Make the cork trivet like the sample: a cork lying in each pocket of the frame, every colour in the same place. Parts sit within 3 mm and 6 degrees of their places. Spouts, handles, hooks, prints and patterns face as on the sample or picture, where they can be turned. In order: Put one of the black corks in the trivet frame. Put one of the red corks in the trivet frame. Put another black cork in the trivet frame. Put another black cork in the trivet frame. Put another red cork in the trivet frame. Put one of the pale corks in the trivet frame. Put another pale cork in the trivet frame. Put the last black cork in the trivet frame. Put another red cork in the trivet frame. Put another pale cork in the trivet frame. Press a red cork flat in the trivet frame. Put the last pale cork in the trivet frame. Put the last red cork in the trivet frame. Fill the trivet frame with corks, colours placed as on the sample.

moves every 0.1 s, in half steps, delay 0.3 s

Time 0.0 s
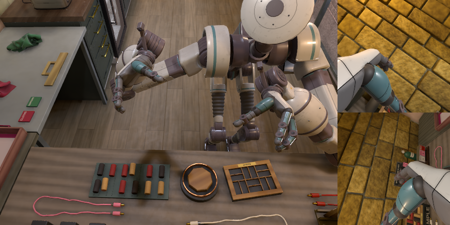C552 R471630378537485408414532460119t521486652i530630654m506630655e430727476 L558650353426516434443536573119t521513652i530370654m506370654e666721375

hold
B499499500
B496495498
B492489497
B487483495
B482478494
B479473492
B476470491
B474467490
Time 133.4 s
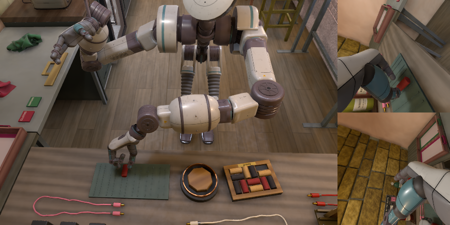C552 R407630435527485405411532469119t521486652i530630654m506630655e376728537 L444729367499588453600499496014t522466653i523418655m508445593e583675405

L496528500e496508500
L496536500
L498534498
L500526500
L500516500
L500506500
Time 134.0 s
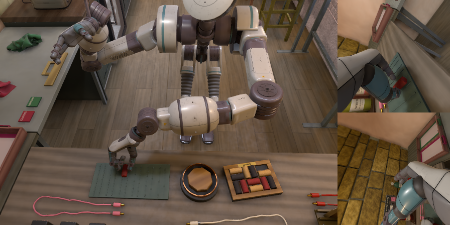C552 R407630435527485405411532469119t521486652i530630654m506630655e376728537 L444732367499588453600499496014t522466653i523418655m508445593e582676405

hold
hold
Lt499498500i500502500
Lt500495500i501505500
Li501505500
Lt500495500i501506500
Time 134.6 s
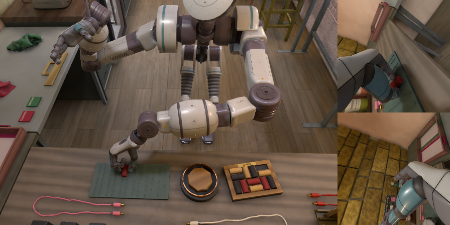C552 R407630435527485405411532469119t521486652i530630654m506630655e376728537 L444737367499588453600499496014t522466653i523418655m508445593e582679405

Lt500499499i500502499
Lt500495498i500506498m500500498
Lt501491497i501509497m501501496
hold
L500498500m500500496
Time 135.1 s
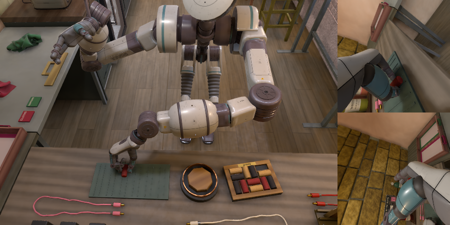C552 R407630435527485405411532469119t521486652i530630654m506630655e376728537 L444737367499588453600499496009t521463653i524422655m508445593e582679405

L500490500m500500496
L500478500m500500496
L504458500500498500500m500500496
L514444501500494500500e514464501
L538436501498486502500m500500496e534456499
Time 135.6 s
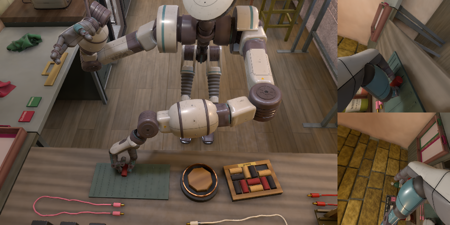C552 R407630435527485405411532469119t521486652i530630654m506630655e376728537 L444736367499588453600499496007t521462653i524423655m509446587e582679405

L562438502498476502500e554452502
L588448501496468504500m500500496e574460503
L602458500496464504500e582466505
L614482500496460502500e584484505
L614482498496458502500m500499498e584482509
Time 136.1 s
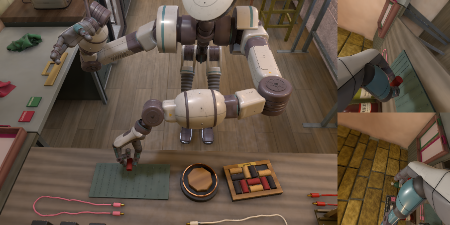C552 R407630435527484405411532469119t521486652i530630654m506630655e376728537 L451724367502588452600500505007t521462653i524423655m509446582e589670405

L616492500496458502500e580488511
L616492498496460504500e574492513
L616498500496460502500e572498513
L616500498496458502500e565498515
L616498498494458502500e565492519
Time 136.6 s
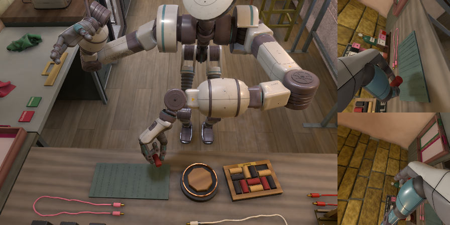C552 R407630435528484405411532469119t521486652i530630654m506630655e376728537 L482716368517586451591506542008t521462653i524423655m509445578e610665407

L616498498496458502500e563492520
L618500501496458502500e563500520
L618506499496458502500e557506520
L616506496496458502500e559504522
L616502496496458502500e553500524
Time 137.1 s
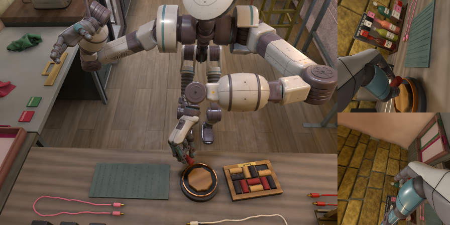C552 R407630435528484405411532469119t521486652i530630654m506630655e376727537 L512715368530585456570512570008t521462653i524423655m509444578e628664411

L616504498496458502500e557502526
L618508499496458500500e555504526
L618510497496458502500e557512528
L618516497496458502500e553518528
L616516494496458502500e551514530
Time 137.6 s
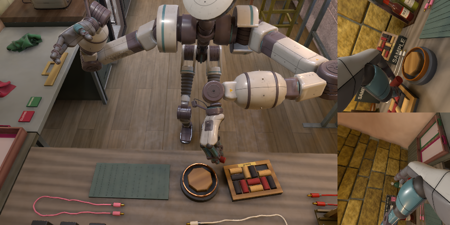C552 R407630435527485405411532469119t521486652i530630654m506630655e376728537 L540716368540584464544517588008t521462653i524423655m509444578e645665418

L614526496496458502500e549516530
L602530498496462502500e543518528
L588538499498466500500e535524521
L566534497498474500500e521520515
L548530498498480500500
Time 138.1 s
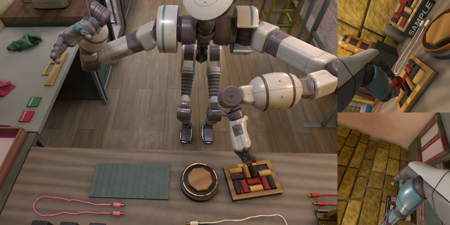C552 R407630435527484405411532469119t521486652i530630654m506630655e376727537 L572720368548585477506523597008t521462653i524423655m509444578e660669426

L530524499500486500500
L518518501500492498500
L508508498500496498500
hold
hold
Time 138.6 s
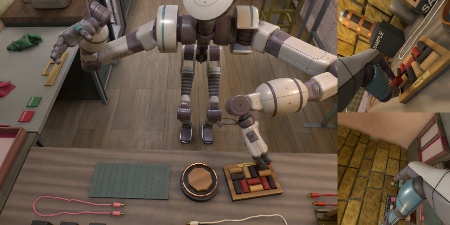C552 R407630435527485405411532469119t521486652i530630654m506630655e376728537 L586727368550585486487524596008t521462653i524423655m509444578e666674430

hold
L498506498
L496514496
L496518496500500502500
L496516498
L498512500
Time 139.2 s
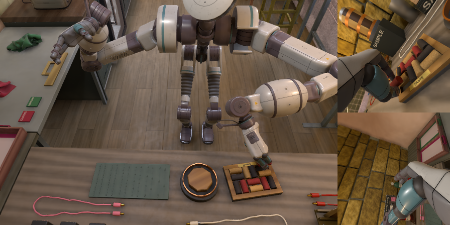C552 R407630435527485405411532469119t521486652i530630654m506630655e376728537 L587728368551585486486524596008t521462653i524423655m509444578e666674430

L500508502
L500504500
L500502500
hold
hold
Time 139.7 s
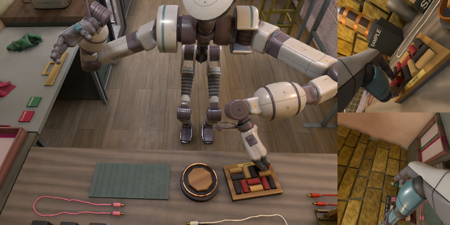C552 R407630435527485405411532469119t521486652i530630654m506630655e376728537 L586731367551585486486524596008t521462653i524423655m509444578e665676429

Lt501494499i501506499
Lt500498500i500502500
Lt500501500i500499500
hold
Lt500501500
Lt500501500i500499500
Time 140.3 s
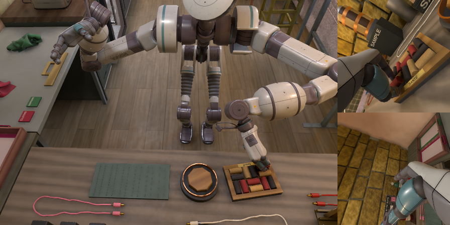C552 R407630435527485405411532469119t521486652i530630654m506630655e376728537 L586732367551585486486524596009t521463653i523422655m509444578e665677429

Lt500502500i500498500
hold
Lt500501500m500501503
Li499499500m500501507
L500498500m500500507
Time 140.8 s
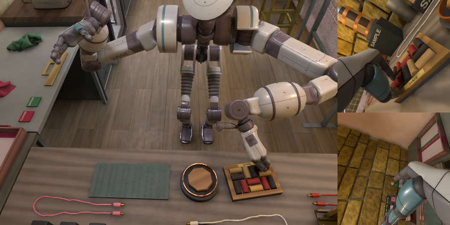C552 R407630435527485405411532469119t521486652i530630654m506630655e376728537 L586732367551585486486524596012t521465653i523420655m509444578e665677429

L500490500i500499500m500500506
L502478502500502500500
L504460504500506500500m500500503e510474510
L508444506502510500500m500500503
L516426513502516502500
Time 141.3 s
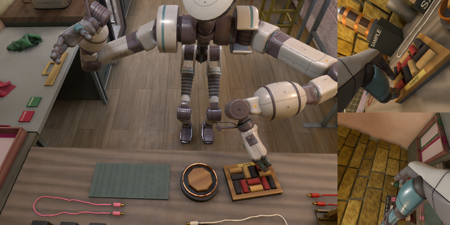C552 R407630435527485405411532469119t521486652i530630654m506630655e376728537 L586730367551585486486524596013t521465653i523419655m509445586e665676429

L523416521502522504500m500500503
L537408531502530504500m500500503e573464575
L547408540504534504500e583470593
L552418544504532504500m500500502e584482601
L550434542504528504500e574496597
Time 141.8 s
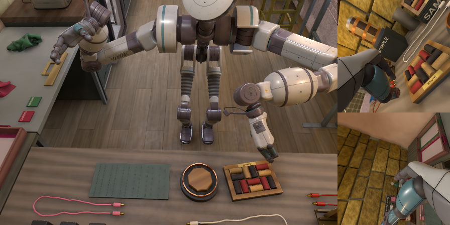C552 R407630435527484405411532469119t521486652i530630654m506630655e376728537 L589714370547586480499523597013t521465653i523418655m509446590e673670436

L543454534504524502500e559504582
L535466525504518502500e545504568
L523478517502512502500
L516488513502506502500
L506496506502504500500
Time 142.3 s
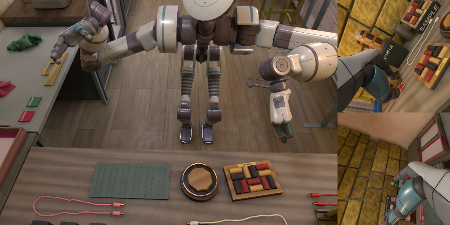C552 R407630435527484405411532469119t521486652i530630654m506630655e376728537 L600696380539588472524520595013t521465653i523418655m509446592e692666460

hold
L500502498500500500500
hold
hold
hold
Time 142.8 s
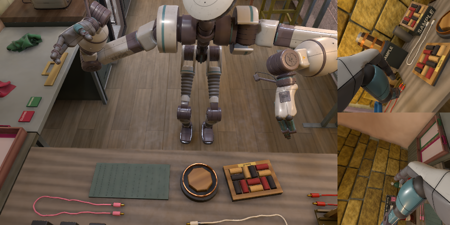C552 R407630435527485405411532469119t521486652i530630654m506630655e376728537 L603694382537588471528519594013t521465653i523418655m509446592e696666467

hold
hold
hold
hold
hold
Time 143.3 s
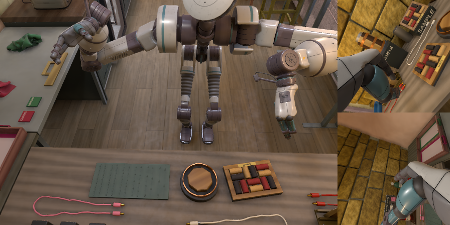C552 R407630435527485405411532469119t521486652i530630654m506630655e376728537 L603694382537588471528520594013t521465653i523418655m509446592e696666467

hold
hold
hold
hold
hold
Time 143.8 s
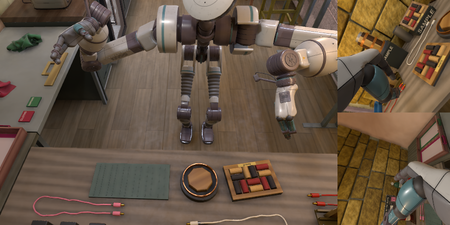C552 R407630435527485405411532469119t521486652i530630654m506630655e376728537 L603694382537588471528520594013t521465653i523418655m509446592e696666467

done
